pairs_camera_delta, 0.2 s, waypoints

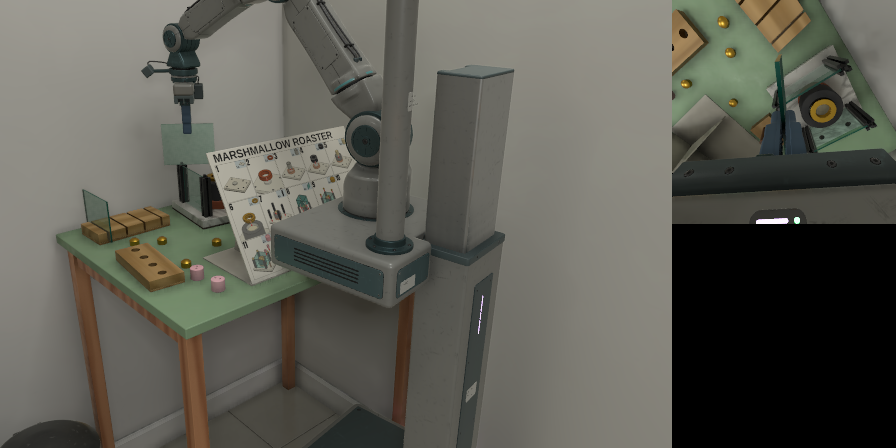R -382 -245 1559, -2 93 37, -16 -37 91, 3. Base. Camera 617, 2 -93 -37

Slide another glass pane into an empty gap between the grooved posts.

position x=+36 y=-5 z=+13 rotation rx=+0.2 ry=-9.9 rz=-3.9 grip=-3 | base forward=+0 left=+0 turn_left=+0.0
